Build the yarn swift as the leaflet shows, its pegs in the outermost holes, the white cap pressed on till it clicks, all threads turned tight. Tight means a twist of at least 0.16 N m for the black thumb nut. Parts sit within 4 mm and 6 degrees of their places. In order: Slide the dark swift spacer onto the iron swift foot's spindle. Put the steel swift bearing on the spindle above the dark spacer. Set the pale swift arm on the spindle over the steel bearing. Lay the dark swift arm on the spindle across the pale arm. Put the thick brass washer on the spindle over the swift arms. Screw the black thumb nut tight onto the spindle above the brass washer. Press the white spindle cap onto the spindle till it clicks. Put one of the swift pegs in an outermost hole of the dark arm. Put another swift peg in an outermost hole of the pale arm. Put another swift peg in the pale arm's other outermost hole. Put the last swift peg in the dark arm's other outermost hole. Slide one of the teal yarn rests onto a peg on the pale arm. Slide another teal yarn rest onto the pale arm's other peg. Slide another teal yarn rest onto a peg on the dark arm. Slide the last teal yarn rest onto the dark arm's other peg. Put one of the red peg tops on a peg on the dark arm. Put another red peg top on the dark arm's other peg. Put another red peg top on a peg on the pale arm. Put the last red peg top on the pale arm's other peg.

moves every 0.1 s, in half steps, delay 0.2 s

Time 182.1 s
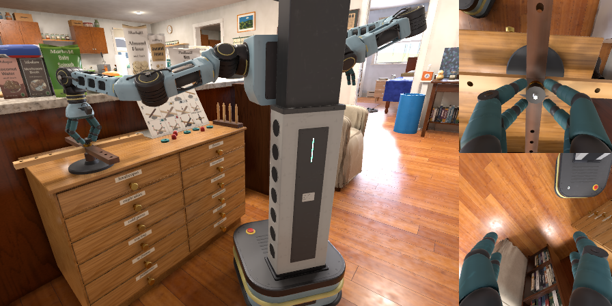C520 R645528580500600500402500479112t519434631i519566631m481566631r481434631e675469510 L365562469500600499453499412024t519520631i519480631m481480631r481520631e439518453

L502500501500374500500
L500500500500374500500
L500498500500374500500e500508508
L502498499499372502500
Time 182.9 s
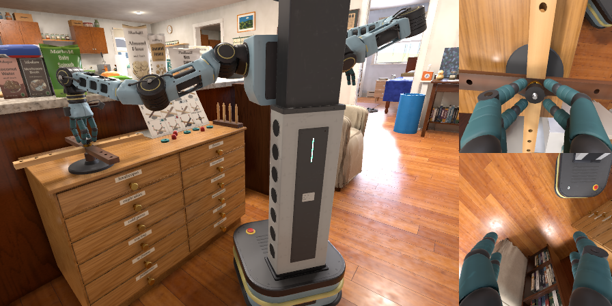C520 R645528580500600500402500479112t519434631i519566631m481566631r481434631e675469510 L365562469500600499590499456024t519520631i519480631m481480631r481520631e439522456

L500498500499372502500
L502498499499372502500e501512511
L502498499499374502500
L502500499499374502500
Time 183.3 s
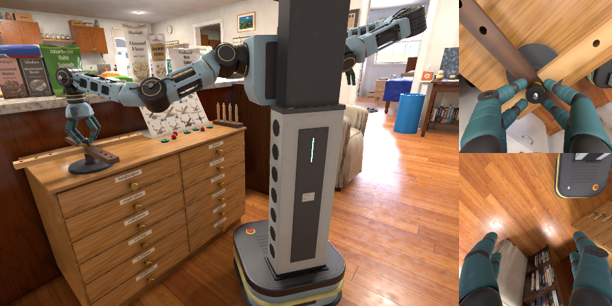C520 R645528580500600500402500479112t519434631i519566631m481566631r481434631e675469510 L365562469501600499594499534024t519520631i519480631m481480631r481520631e439524459

L502500501499398502500
L502498501499440502500
hold
L501498498500494500500
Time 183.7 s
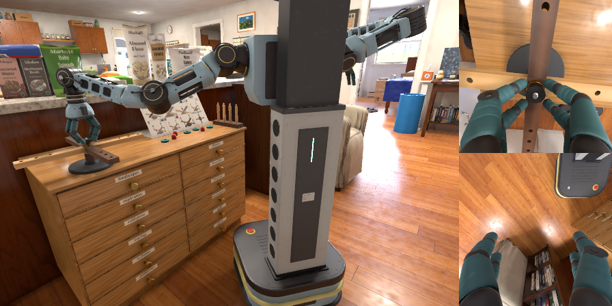C520 R645528580500600500402500479112t519434631i519566631m481566631r481434631e675469510 L365562469501600499549500587024t519520631i519480631m481480631r481520631e439527462

hold
L500500500
hold
Lt500495500i500505500m500505500r500494500
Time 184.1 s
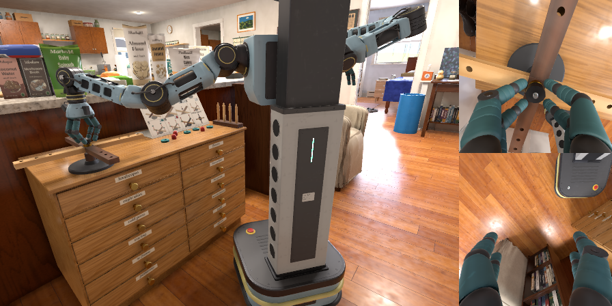C520 R645528580500600500402500479112t519434631i519566631m481566631r481434631e675469510 L365562469501600499544500590024t519520631i519480631m481480631r481520631e439526462

hold
Lt500495500i500505500m500505500r500494500
Lt500495500i500505500m500505500r500494500
Lt500495500i500505500m500505500r500494500
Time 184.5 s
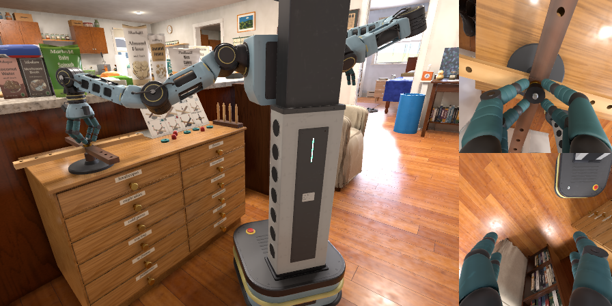C520 R645528580500600500402500479112t519434631i519566631m481566631r481434631e675469510 L365562469501600499544500590015t519515631i519484631m481484631r481515631e439526462

Lt500495500i500505500m500505500r500494500
Lt500500499i500503500m500505500r500499500
Lt500495497i500509496m500508496r500491496
Lt500489495i500517492m500516492r500483491
Lt500485493i500522488m500521488r500477487
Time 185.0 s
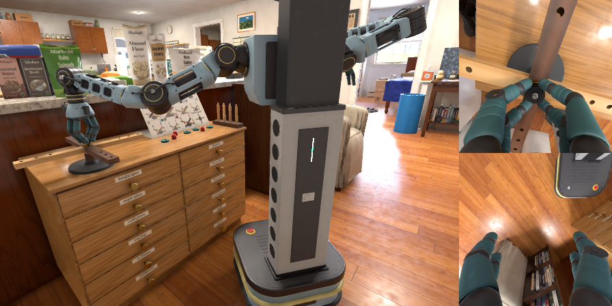C520 R645528580500600500402500479112t519434631i519566631m481566631r481434631e675469510 L365562469501600499544500590008t519512631i519488632m481488631r481511632e439526462

L502498499500524500500r500478488
L502496499500564500500m500519490
L502496499500598500500
L502496501500616500500
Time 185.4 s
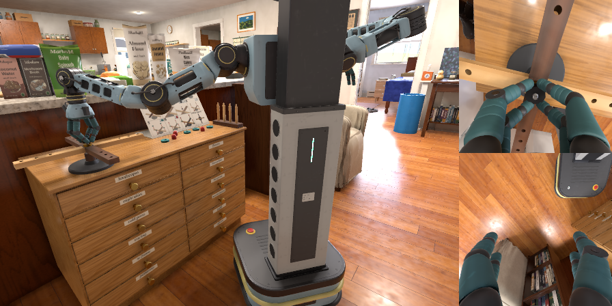C520 R645528580500600500402500479112t519434631i519566631m481566631r481434631e675469510 L365562469501600499557500582003t519509630i519490630m481491630r481509630e439526461

L502496501501620498500e501482480
L502496501501622498500
L502496499502622499500
L502496499502622499500
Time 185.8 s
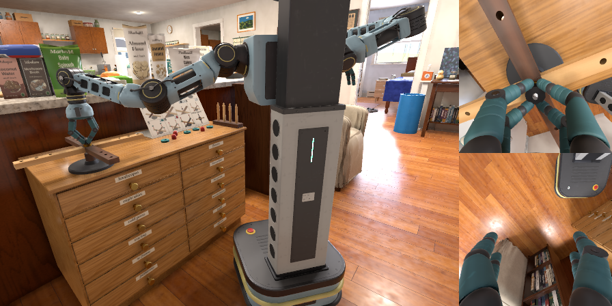C520 R645528580500600500402500479112t519434631i519566631m481566631r481434631e675469510 L365562469500600499598500522003t519509630i519490630m481490630r481509630e439524458

L502496499501620498500
L502496501500620500500
L502496501500622500500
L502496501500622500500
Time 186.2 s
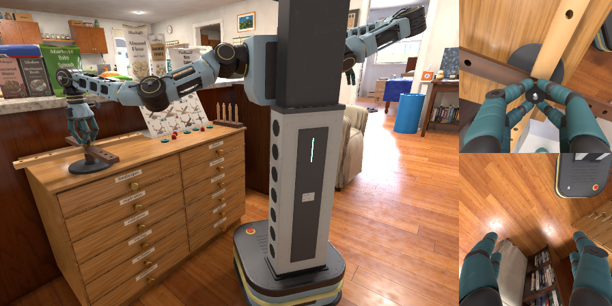C520 R645528580500600500402500479112t519434631i519566631m481566631r481434631e675469510 L365562469501600499586499449003t519509630i519490630m481490630r481509630e439522456

L502496501501622498500
L502496501501620498500e499480489
L502496501501620498500
L502496499500622500500
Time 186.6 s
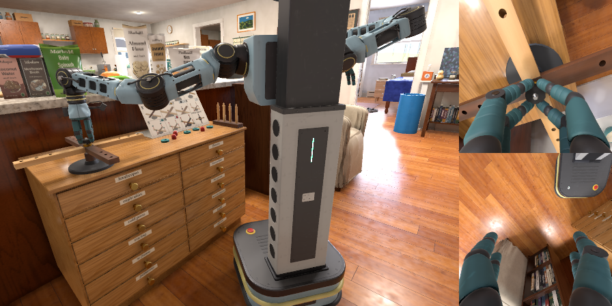C520 R645528580500600500402500479112t519434631i519566631m481566631r481434631e675469510 L365562469501600499526499403003t519509630i519490630m481491630r481509630e439519454

L502496499500622500500
L502496499500622500500
L502496499500620500500
L502496499500620500500
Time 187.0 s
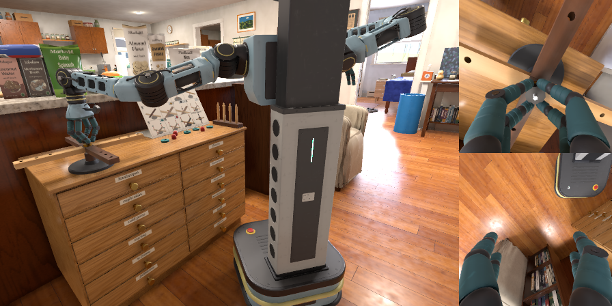C520 R645528580500600500402500479112t519434631i519566631m481566631r481434631e675469510 L365562469500600499452499412003t519509630i519490630m481491630r481509630e439517452

L502496499501622498500
L502496499501622498500e500484494
L502496499500598500500
L502496499500558500500
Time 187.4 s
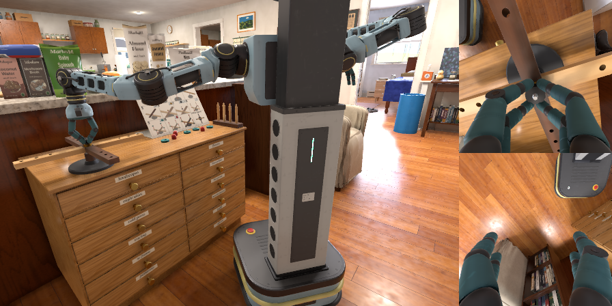C520 R645528580500600500402500479112t519434631i519566631m481566631r481434631e675469510 L365563469501600499405501470003t519509630i519490630m481491630r481509630e439515452

hold
Lt499488495i501521489m501518491r501479489
hold
hold
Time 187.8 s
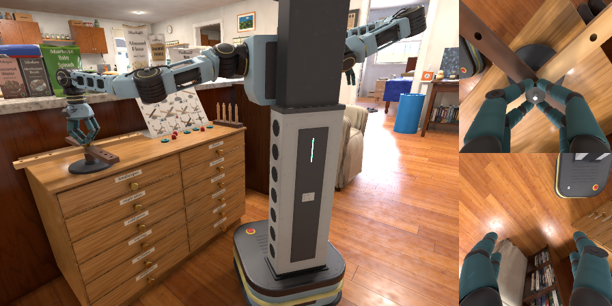C520 R645528580500600500402500479112t519434631i519566631m481566631r481434631e675469510 L365563469501600499400501495003t519509630i519490630m481491630r481509630e439514451

Lt499494498i500511495m500510496r500489495
Lt500500499i500499500m500501500r500500499
Lt500502500i500498500m500498500r500502500
Lt500504500i500496500m500496500r500503500
Lt500507500i500493500m500492500r500508500
Lt500509500i500492500m500491500r500510500
Lt500505500i500495500m500494500
Lr500503500
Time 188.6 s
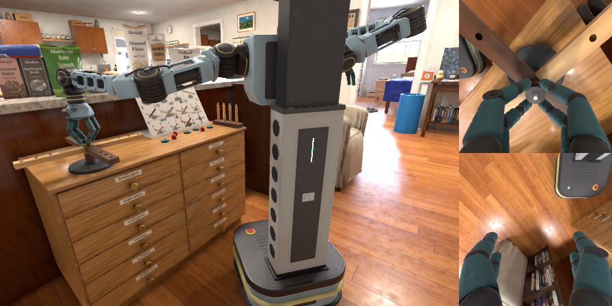C520 R645528580500600500402500479112t519434631i519566631m481566631r481434631e675469510 L365562469501600499400501495016t519516630i519484631m481484631r481516631e439514451

L502498501499476502500
L502498501499434502500
L502498501499398502500
L501500498500378500500
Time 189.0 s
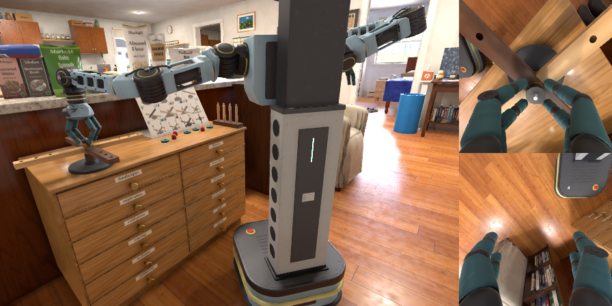C520 R645528580500600500402500479112t519434631i519566631m481566631r481434631e675469510 L365562469500600499401500486023t519520630i519480631m481480631r481521631e439515451

L501500498500374500500
L500500500500374500500e498504506
L502498501498374499500
L502498501498372499500
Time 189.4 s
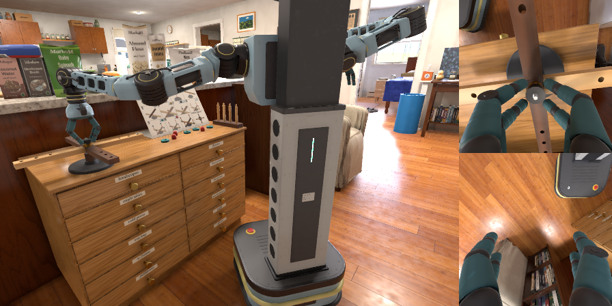C520 R645528580500600500402500479112t519434631i519566631m481566631r481434631e675469510 L365562469501600499437500423023t519520630i519480631m481480631r481520631e439517452

L502498501498372501500
L501500498499374502500
L501500498499374502500
L502498499500374500500
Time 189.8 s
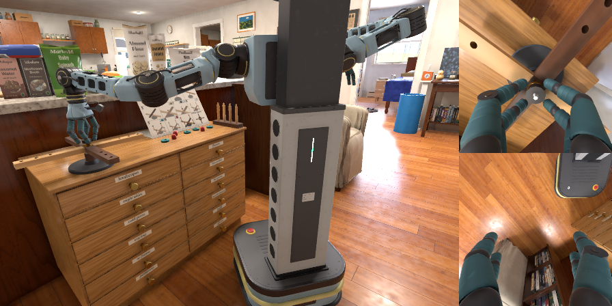C520 R645528580500600500402500479112t519434631i519566631m481566631r481434631e675469510 L365562469501600498512498401023t519520630i519480631m481480631r481520631e439519454

L502498501500372500500
L502498501500372500500e500508508
L500500500498372501500
L502500499498374501500
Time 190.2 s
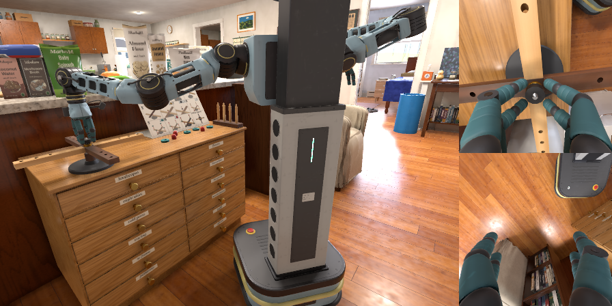C520 R645528580500600500402500479112t519434631i519566631m481566631r481434631e675469510 L365562469502600499579498439023t519520630i519480631m481480631r481520631e439521456

L502500499499374502500
L502498501499374502500
L500498500499374502500
L500498500498374499500
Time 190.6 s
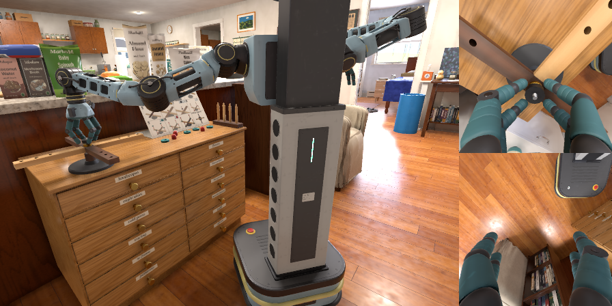C520 R645528580500600500402500479112t519434631i519566631m481566631r481434631e675469510 L365562469501600500599499514023t519520630i519480631m481480631r481520631e439524458

L501500498498372499500e501508513
L502500499498372501500
L502500499498374501500
L502498501499374502500
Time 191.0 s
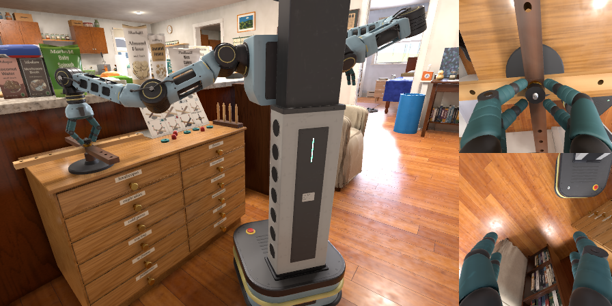C520 R645528580500600500402500479112t519434631i519566631m481566631r481434631e675469510 L365562469502600500558499581023t519520630i519480631m481480631r481520631e438525461

L502498501499398502500
L502498501499440502500
L502500501498476499500
hold
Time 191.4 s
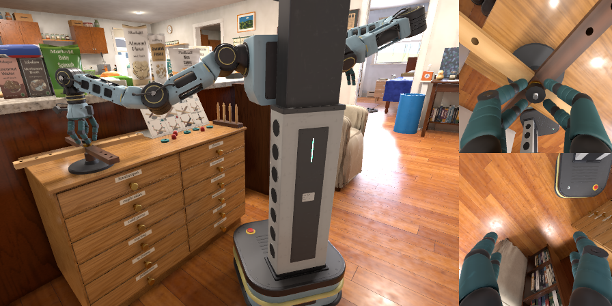C520 R645528580500600500402500479112t519434631i519566631m481566631r481434631e675469510 L365562469501600500491500600023t519520630i519480631m481480631r481520631e439528464

L500498500500500500500
hold
Lt499497500i500505500m500504500r500496500
hold
Lt500497500r500496500
